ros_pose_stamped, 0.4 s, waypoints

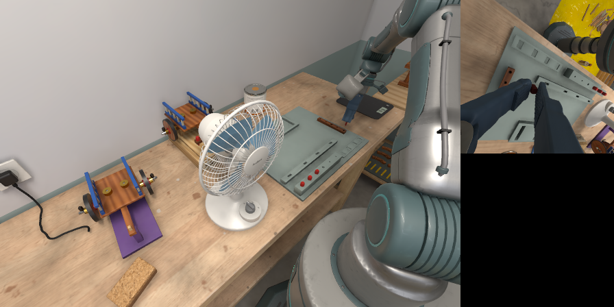R 284 -534 112, -2 33 -94, -6 94 34, 13. Base. Camera 131 303 658, 49 -52 -70, -75 -66 -4
pose: {position: {x: 0.2837, y: -0.5341, z: 0.1122}, orientation: {x: 0.032, y: -0.985, z: -0.170, w: 0.006}}
gripper: {position: 0.0125}
base: {forward: 0.0000, left: 0.0000, turn_left: 0.000}

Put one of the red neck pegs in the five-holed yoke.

pose: {position: {x: 0.2895, y: -0.5707, z: 0.0783}, orientation: {x: -0.075, y: -0.983, z: -0.166, w: -0.013}}
gripper: {position: 0.0105}
